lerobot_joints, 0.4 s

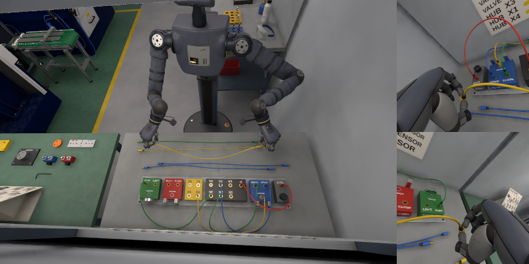R joints 33 12 -28 107 -13 -98 46, 596 -176 203, 20 -10 -97, 88 -42 22, 1, tips 17 36 107, 18 58 107, 7 44 63, -10 42 56, -22 41 51. L joints 25 66 -31 120 20 -87 77, 512 420 203, 19 15 -97, -75 -61 -24, 2, tips 18 -34 106, 19 -57 108, 6 -45 63, -11 -43 56, -23 -42 51. Torso joints 805. Base. Camera 934 216 1053, -47 -16 -87, -20 98 -8
{"right_j1.pos": 32.7, "right_j2.pos": 11.7, "right_j3.pos": -28.4, "right_j4.pos": 106.6, "right_j5.pos": -13.3, "right_j6.pos": -98.2, "right_j7.pos": 46.0, "right_grip.pos": 1, "right_thumb_x.pos": 17.2, "right_thumb_y.pos": 35.5, "right_thumb_z.pos": 107.2, "right_index_x.pos": 18.4, "right_index_y.pos": 58.4, "right_index_z.pos": 107.1, "right_middle_x.pos": 6.5, "right_middle_y.pos": 44.5, "right_middle_z.pos": 63.4, "right_ring_x.pos": -10.4, "right_ring_y.pos": 41.9, "right_ring_z.pos": 56.1, "right_little_x.pos": -21.8, "right_little_y.pos": 41.3, "right_little_z.pos": 51.3, "left_j1.pos": 24.7, "left_j2.pos": 66.0, "left_j3.pos": -30.6, "left_j4.pos": 120.3, "left_j5.pos": 19.6, "left_j6.pos": -86.9, "left_j7.pos": 77.3, "left_grip.pos": 2, "left_thumb_x.pos": 18.0, "left_thumb_y.pos": -34.0, "left_thumb_z.pos": 106.4, "left_index_x.pos": 19.1, "left_index_y.pos": -57.0, "left_index_z.pos": 108.4, "left_middle_x.pos": 6.5, "left_middle_y.pos": -45.2, "left_middle_z.pos": 62.6, "left_ring_x.pos": -10.7, "left_ring_y.pos": -43.0, "left_ring_z.pos": 55.9, "left_little_x.pos": -22.5, "left_little_y.pos": -41.8, "left_little_z.pos": 51.0, "t1.pos": 805.2, "forward.pos": 0.0, "left.pos": 0.0, "turn_left.pos": 0.0}

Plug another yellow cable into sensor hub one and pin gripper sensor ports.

{"right_j1.pos": 32.5, "right_j2.pos": 11.8, "right_j3.pos": -28.3, "right_j4.pos": 107.0, "right_j5.pos": -13.3, "right_j6.pos": -98.4, "right_j7.pos": 46.0, "right_grip.pos": 0, "right_thumb_x.pos": 20.5, "right_thumb_y.pos": 54.6, "right_thumb_z.pos": 93.9, "right_index_x.pos": 22.3, "right_index_y.pos": 41.3, "right_index_z.pos": 96.2, "right_middle_x.pos": 6.5, "right_middle_y.pos": 44.6, "right_middle_z.pos": 63.5, "right_ring_x.pos": -10.6, "right_ring_y.pos": 42.1, "right_ring_z.pos": 55.7, "right_little_x.pos": -21.4, "right_little_y.pos": 41.3, "right_little_z.pos": 51.3, "left_j1.pos": 25.0, "left_j2.pos": 65.7, "left_j3.pos": -30.7, "left_j4.pos": 120.5, "left_j5.pos": 19.8, "left_j6.pos": -87.4, "left_j7.pos": 77.1, "left_grip.pos": 0, "left_thumb_x.pos": 18.6, "left_thumb_y.pos": -42.0, "left_thumb_z.pos": 102.4, "left_index_x.pos": 20.4, "left_index_y.pos": -48.0, "left_index_z.pos": 103.2, "left_middle_x.pos": 6.5, "left_middle_y.pos": -45.2, "left_middle_z.pos": 62.7, "left_ring_x.pos": -10.0, "left_ring_y.pos": -43.5, "left_ring_z.pos": 55.5, "left_little_x.pos": -22.1, "left_little_y.pos": -41.8, "left_little_z.pos": 51.0, "t1.pos": 805.2, "forward.pos": 100.3, "left.pos": -3.4, "turn_left.pos": -4.0}
